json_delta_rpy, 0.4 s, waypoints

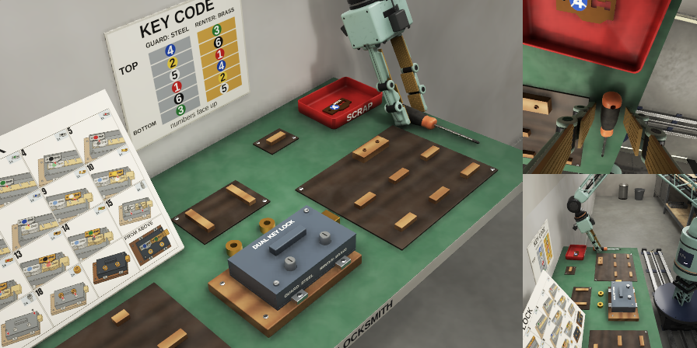R 686 -336 31, -38 20 -90, -46 -89 0, 55. Base. Camera 619 887 750, 26 -77 -59, -96 -26 -8

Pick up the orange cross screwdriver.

{"arm": {"position": {"x": 0.0, "y": -0.3, "z": -0.9}, "rotation": {"roll": -0.1, "pitch": -0.2, "yaw": 0.0}, "grip": 0.08}, "base": {"forward": -0.1, "left": 0.0, "turn_left": 0.0}}
